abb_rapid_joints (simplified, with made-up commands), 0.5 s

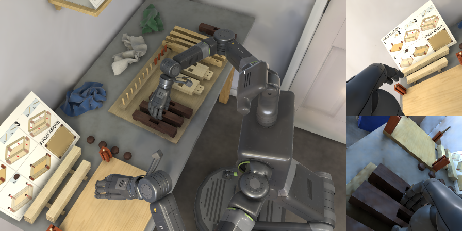R joints 84 54 -75 110 97 -60 -24, 462 -138 47, 1 1 -100, 26 97 2, 42, tips 15 18 124, 21 75 125, 4 74 124, -13 76 122, -28 78 109. L joints 97 74 -51 121 74 -87 43, 471 328 264, 21 0 -98, -98 0 -21, 96, tips 15 12 123, 21 -106 124, 4 -106 125, -13 -107 122, -28 -104 102. Torso joints 190. Base. Camera 183 617 1223, 16 -53 -83, -97 -25 -3
T_ROB_R: MoveAbsJ [83.9,54.4,-75.2,109.8,97.2,-60.1,-24.3], v10, fine, tool0;
T_ROB_R: g_MoveTo 41.7;
T_ROB_R: Set_thumb [14.9,17.9,124.3];
T_ROB_R: Set_index [20.7,75.2,124.9];
T_ROB_R: Set_middle [4.1,74.0,124.2];
T_ROB_R: Set_ring [-12.8,75.9,121.6];
T_ROB_R: Set_little [-27.9,77.6,109.1];
T_ROB_L: MoveAbsJ [96.7,74.2,-51.4,121.1,73.7,-86.8,42.8], v10, fine, tool0;
T_ROB_L: g_MoveTo 96.0;
T_ROB_L: Set_thumb [15.1,12.0,123.1];
T_ROB_L: Set_index [21.1,-105.7,124.2];
T_ROB_L: Set_middle [4.0,-106.2,125.3];
T_ROB_L: Set_ring [-12.5,-106.9,121.5];
T_ROB_L: Set_little [-28.1,-104.4,102.2];
Set_torso [190.4];
Set_base [0.0,0.0,0.0];

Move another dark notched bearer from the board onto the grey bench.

T_ROB_R: MoveAbsJ [83.6,54.2,-75.6,109.6,96.8,-60.4,-24.2], v10, fine, tool0;
T_ROB_R: g_MoveTo 33.6;
T_ROB_R: Set_thumb [14.9,23.2,124.3];
T_ROB_R: Set_index [20.7,71.2,125.9];
T_ROB_R: Set_middle [4.1,71.2,125.7];
T_ROB_R: Set_ring [-12.8,70.5,121.6];
T_ROB_R: Set_little [-27.9,72.2,109.1];
T_ROB_L: MoveAbsJ [96.8,74.1,-51.4,121.0,73.7,-86.9,42.8], v10, fine, tool0;
Set_base [0.1,-0.2,0.0];
